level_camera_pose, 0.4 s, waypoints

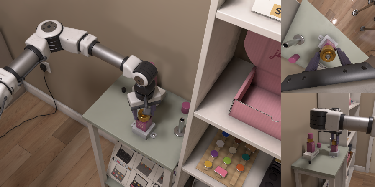R 14 981 701, -1 100 0, -95 0 -31, 56. Camera 1095, 0 77 63, 100 0 0
R504745425499600500405500469056

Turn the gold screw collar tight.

R504745425499600500427500432043
